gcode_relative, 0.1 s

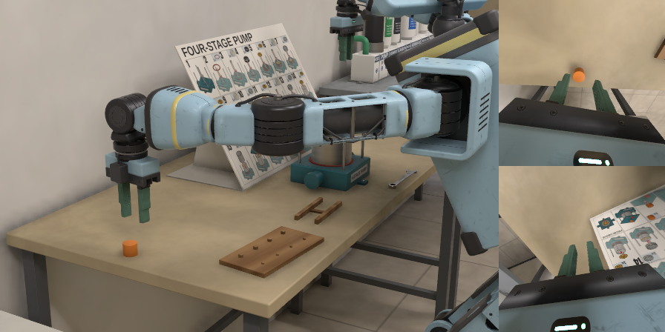R 559 -468 260, -1 0 -100, 20 98 0, 20. L 572 557 86, -1 0 -100, -98 18 1, 44. Base. Camera -347 1681 638, 48 -82 -30, -87 -50 0

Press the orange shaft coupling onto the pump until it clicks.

T2 G91 G1 X0.2 Y2.3 Z-7.3 A-0.1 B-0.3 C0.4 S43.5
